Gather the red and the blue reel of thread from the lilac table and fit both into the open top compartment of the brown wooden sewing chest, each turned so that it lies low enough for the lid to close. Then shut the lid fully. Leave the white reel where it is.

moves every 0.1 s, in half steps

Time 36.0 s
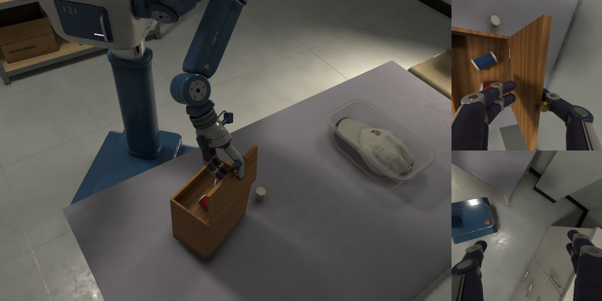C549 R332644428513595472461479410126t500425646i512574647m488574647e339566527 L514686394544583467567445450036t500527646i512474646m488474647e514592481

L467508538494500492500
L463512539496500491500
L463518539496500491500
L464524537494498492500
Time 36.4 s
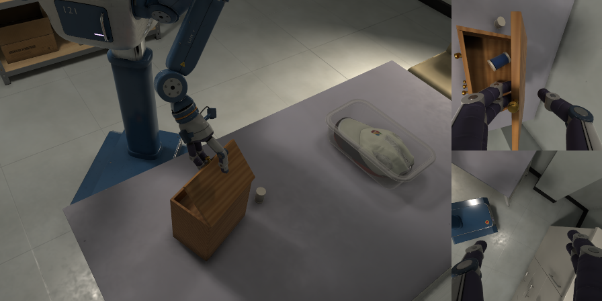C549 R332644428513595472461479410126t500425646i512574647m488574647e339566527 L505690400550579463563438453036t500527646i512473646m488473647e507588479

L468530535494498492500
L472532531495500494500
L477536526495500494500
L482538522495500494500
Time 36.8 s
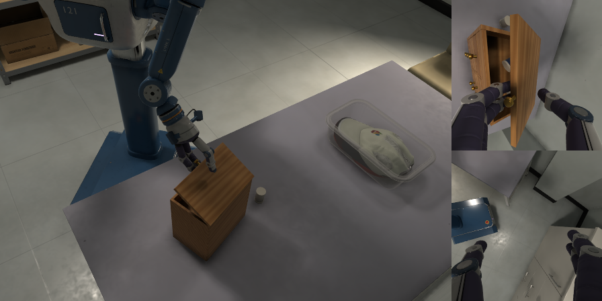C549 R332644428513595472461479410126t500425646i512574647m488574647e339566527 L499696404554575460560433456036t500527646i512473646m488473647e494585472

L485536520497500495500
L490532516497500495500i500501500m500501500
L495526513496500495500
L497522512
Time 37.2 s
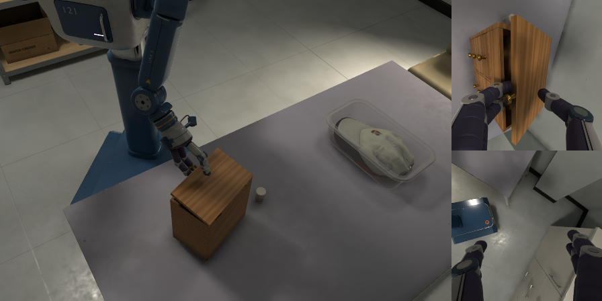C549 R332644428513595472461479410126t500425646i512574647m488574647e339566527 L495704407557571458557429458036t500527646i512473647m488474647e483588465

L493514514
L490506516i500501500
L488504517m500501500
L490508516
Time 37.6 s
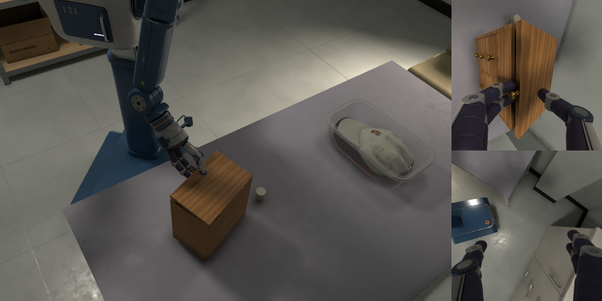C549 R332644428513595472461479410126t500425646i512574647m488574647e339566527 L493706409557571458557429458036t500527646i512474647m488474647e477588463

L494512511
L499514507
L501514506i500502500
L501514506
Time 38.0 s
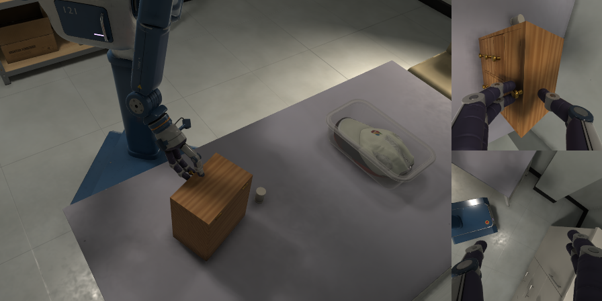C549 R332644428513595472461479410126t500425646i512574647m488574647e339566527 L491710410557571458557429458035t500527646i512475647m488474647e473590461

L501512506i500501500
L503510505499500498500i500499500
hold
hold
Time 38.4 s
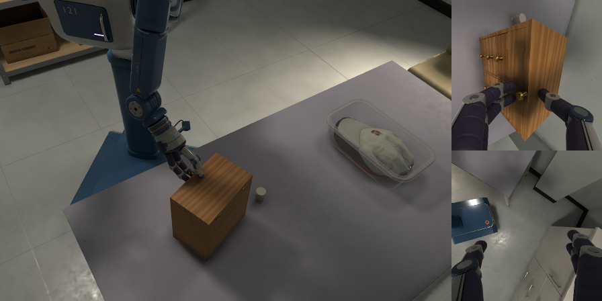C549 R332644428513595472461479410126t500425646i512574647m488574647e339566527 L491711410557570458556429458035t500527646i512474647m488474647e472592459

hold
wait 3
L505500506
hold
hold
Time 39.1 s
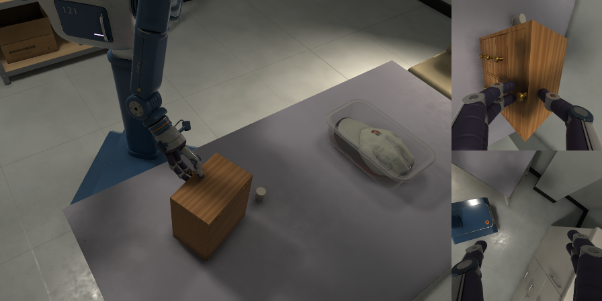C549 R332644428513595472461479410126t500425646i512574647m488574647e339566527 L491712410557570458556429458035t500527646i512474647m488474647e472592459

hold
L493492512504500503500t500512500i500489500m500488500
L482482522505500506500t500522500i500478500m500478500
L471466529509500514500
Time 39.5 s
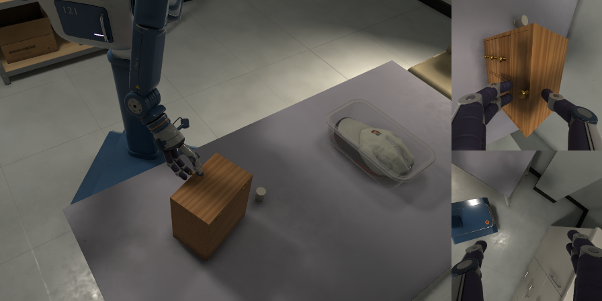C549 R332644428513595472461479410126t500425646i512574647m488574647e339566527 L490711411556572459558431457046t500532646i512469647m488469647e470589461

L465452534513498518500
L461442536512500516500
L460438536511500515500
L465446529509500509500t500501500
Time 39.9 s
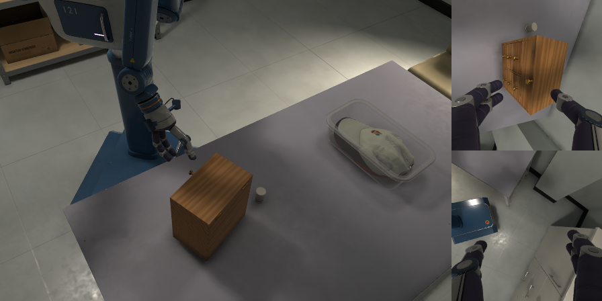C549 R332644428513595472461479410126t500425646i512574647m488574647e339566527 L481699419546582466566442451079t500548646i512453647m488453647e466576476

L473456523504500505500m500499500
L483470517502500504500
L490482511
L497492508
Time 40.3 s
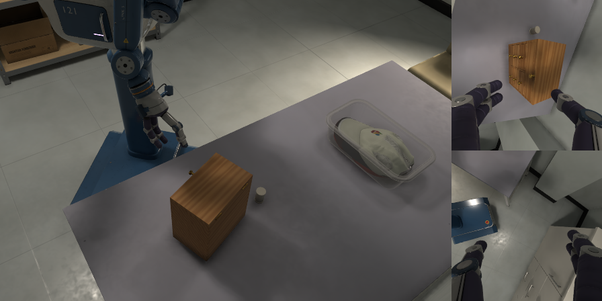C549 R332644428513595472461479410126t500425646i512574647m488574647e339566527 L476692422544584467567445450079t500549646i512452647m488452647e458571485

hold
hold
hold
hold
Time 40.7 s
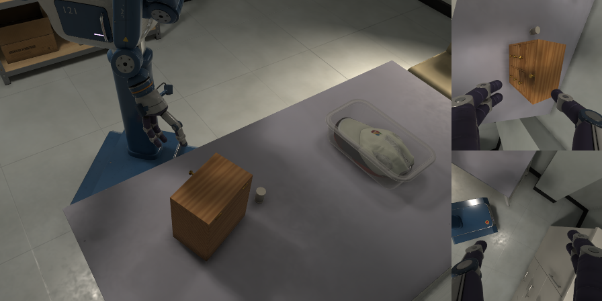C549 R332644428513595472461479410126t500425646i512574647m488574647e339566527 L475692422544584468567446450079t500549646i512452647m488452647e458571486

hold
hold
hold
hold
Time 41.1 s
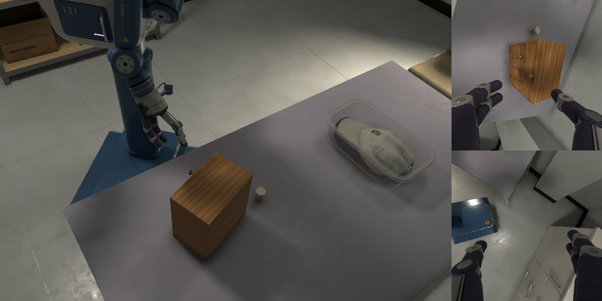C549 R332644428513595472461479410126t500425646i512574647m488574647e339566527 L476692422544584468567446450079t500549646i512452647m488452647e458571486

done
